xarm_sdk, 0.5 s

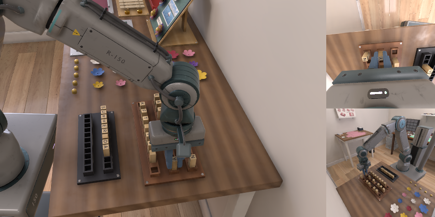R 532 -58 45, 1 0 -100, -98 -19 0, 13. Camera 495 -490 611, 1 73 -68, 100 1 3
arm.set_servo_cartesian([531.6, -57.8, 44.6, -179.8, -0.3, -79.1])
arm.set_gripper_position(100)

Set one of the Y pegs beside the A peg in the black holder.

arm.set_servo_cartesian([511.8, -55.8, 99.5, -179.7, -0.3, -79.1])
arm.set_gripper_position(0)
